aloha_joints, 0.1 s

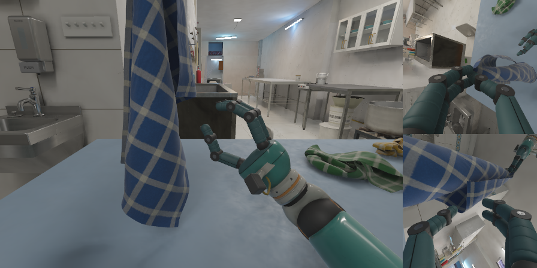R joints 31 -2 6 67 -50 63 67, 553 -29 1008, 40 69 60, -30 -52 80, 41, tips 0 -30 146, 12 28 147, -12 29 147. L joints 109 55 -50 92 78 -85 62, 557 83 1332, 70 -27 -66, -70 -10 -71, 0, tips 0 5 144, 12 -2 146, -12 1 145. Torso joints 488. Base. Head 0 17. Camera 202 0 1090, 95 0 -30, 0 -100 0
[1.894, 0.962, -0.875, 1.609, 1.367, -1.484, 1.087, 0.00, 0.000, 0.005, 0.144, 0.012, -0.002, 0.146, -0.012, 0.001, 0.145, 0.546, -0.041, 0.107, 1.161, -0.881, 1.108, 1.175, 0.33, 0.000, -0.030, 0.146, 0.012, 0.028, 0.147, -0.012, 0.029, 0.147, 0.488, 0.000, 0.000, 0.000, -0.002, 0.301]

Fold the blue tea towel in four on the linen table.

[1.894, 0.963, -0.874, 1.610, 1.367, -1.483, 1.088, 0.00, 0.000, -0.017, 0.131, 0.012, 0.016, 0.136, -0.012, 0.016, 0.136, 0.544, -0.048, 0.099, 1.175, -0.886, 1.094, 1.178, 0.33, 0.000, -0.030, 0.146, 0.012, 0.029, 0.147, -0.012, 0.029, 0.147, 0.488, 0.000, 0.000, 0.000, -0.002, 0.302]
